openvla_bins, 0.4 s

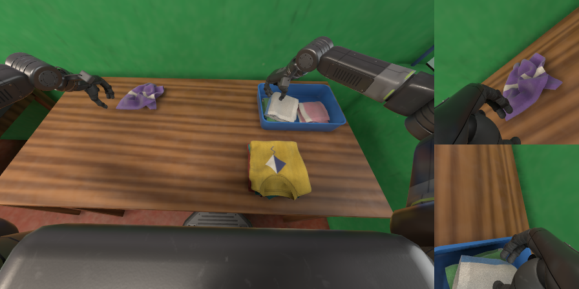R 247 -208 645, 28 47 84, -66 -54 52, 35, tips 15 22 124, 24 72 125, 7 72 125, -10 40 66, -21 40 59. L -434 -173 602, 1 50 87, -2 87 -50, 37, tips 15 -21 125, 23 -73 125, 6 -73 125, -10 -40 66, -21 -39 59. Base. Camera 568, 0 -50 -87

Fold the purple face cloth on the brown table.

128 123 110 128 116 144 93 128 128 128 128 128 128 128 128 128 128 128 128 128 128 128 128 128 128 128 128 128 99 128 128 128 128 128 128 128 128 128 128 128 128 128 128 128 128 128 128
